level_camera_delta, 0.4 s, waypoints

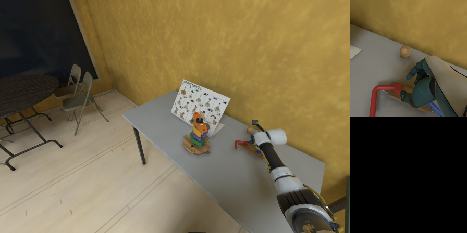R 472 639 565, -27 93 27, 71 0 70, 16, tips 15 26 123, 16 69 124, 6 44 73, -10 40 65, -21 39 59. Base. Camera 722, 0 62 78, 100 0 0

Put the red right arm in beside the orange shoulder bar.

R490537511501500499490t500508501i500493501m500500500r500500501l500500501 B500500500
